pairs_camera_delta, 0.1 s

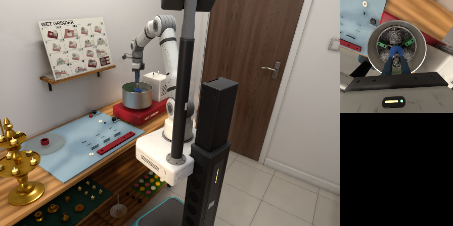R -216 -219 1622, -7 88 46, 8 -46 89, 22. Base. Camera 1611, 6 -89 -46

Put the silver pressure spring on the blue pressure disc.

position x=+0 y=+21 z=+10 rotation rx=-0.2 ry=+0.1 rz=-0.2 grip=-22 | base forward=+0 left=+0 turn_left=+0.0
